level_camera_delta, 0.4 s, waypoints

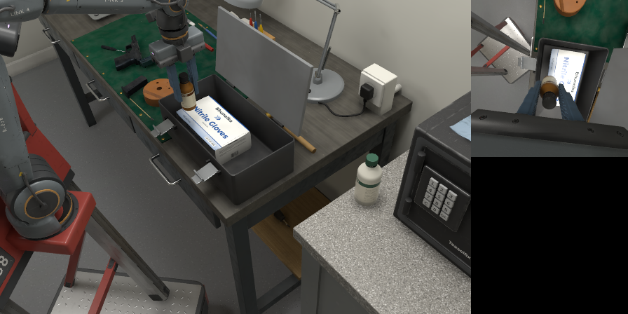R -199 756 974, -1 100 0, 82 1 58, 40. Camera 948, -7 72 69, 100 9 0

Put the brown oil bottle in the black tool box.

R608514379500500500496
